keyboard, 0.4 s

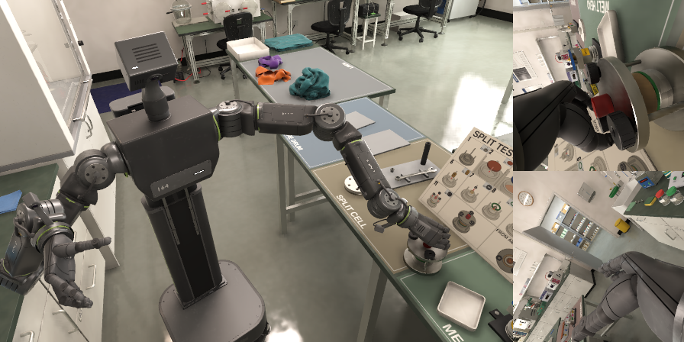R -311 443 347, 98 -4 -18, -16 27 -95, 81, tips 13 -10 103, 18 89 104, 3 90 105, -11 90 102, -24 88 86. L 460 764 638, 76 57 30, -36 0 93, 20, tips 13 -17 105, 13 -62 105, 5 -36 62, -8 -33 55, -18 -32 50. Base. Camera 852, -5 60 80, 100 8 0

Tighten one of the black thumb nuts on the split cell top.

L> s1 q7 x1
